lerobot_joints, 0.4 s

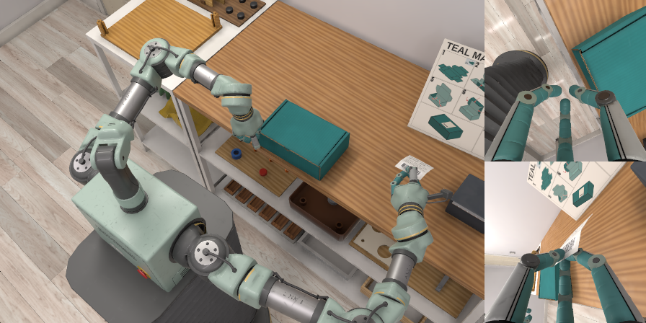R joints 98 85 -104 98 -50 24 -50, 575 -445 167, 83 45 -34, -35 -6 -94, 0, tips 0 -9 146, 6 3 146, -5 2 147. L joints 105 14 -90 107 -119 109 58, 441 -6 134, 14 0 -99, 99 0 14, 15, tips 0 16 147, 13 -8 147, -14 -8 146. Torso joints 311. Base. Camera -184 -657 1346, 37 43 -83, 63 -77 -12
{"right_j1.pos": 98.5, "right_j2.pos": 85.5, "right_j3.pos": -104.1, "right_j4.pos": 98.1, "right_j5.pos": -49.9, "right_j6.pos": 23.8, "right_j7.pos": -49.5, "right_grip.pos": 0, "right_thumb_x.pos": 0.0, "right_thumb_y.pos": -9.0, "right_thumb_z.pos": 146.1, "right_index_x.pos": 5.9, "right_index_y.pos": 3.0, "right_index_z.pos": 145.6, "right_middle_x.pos": -5.0, "right_middle_y.pos": 2.3, "right_middle_z.pos": 146.7, "left_j1.pos": 104.5, "left_j2.pos": 14.0, "left_j3.pos": -90.0, "left_j4.pos": 107.3, "left_j5.pos": -118.6, "left_j6.pos": 108.8, "left_j7.pos": 58.4, "left_grip.pos": 11, "left_thumb_x.pos": 0.0, "left_thumb_y.pos": 15.7, "left_thumb_z.pos": 147.0, "left_index_x.pos": 13.1, "left_index_y.pos": -7.6, "left_index_z.pos": 146.5, "left_middle_x.pos": -13.9, "left_middle_y.pos": -8.0, "left_middle_z.pos": 146.5, "t1.pos": 311.3, "forward.pos": 0.0, "left.pos": 0.0, "turn_left.pos": 0.0}

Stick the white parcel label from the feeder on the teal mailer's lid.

{"right_j1.pos": 115.6, "right_j2.pos": 78.5, "right_j3.pos": -120.0, "right_j4.pos": 113.8, "right_j5.pos": -102.5, "right_j6.pos": 21.4, "right_j7.pos": 16.4, "right_grip.pos": 1, "right_thumb_x.pos": 0.0, "right_thumb_y.pos": 3.0, "right_thumb_z.pos": 139.7, "right_index_x.pos": -9.3, "right_index_y.pos": -4.8, "right_index_z.pos": 135.4, "right_middle_x.pos": 11.7, "right_middle_y.pos": -7.0, "right_middle_z.pos": 134.8, "left_j1.pos": 104.7, "left_j2.pos": 14.0, "left_j3.pos": -90.2, "left_j4.pos": 107.3, "left_j5.pos": -118.4, "left_j6.pos": 108.6, "left_j7.pos": 58.5, "left_grip.pos": 11, "left_thumb_x.pos": 0.0, "left_thumb_y.pos": 15.7, "left_thumb_z.pos": 147.0, "left_index_x.pos": 13.5, "left_index_y.pos": -7.7, "left_index_z.pos": 146.7, "left_middle_x.pos": -14.2, "left_middle_y.pos": -8.4, "left_middle_z.pos": 146.5, "t1.pos": 311.2, "forward.pos": -0.1, "left.pos": 0.0, "turn_left.pos": 0.0}
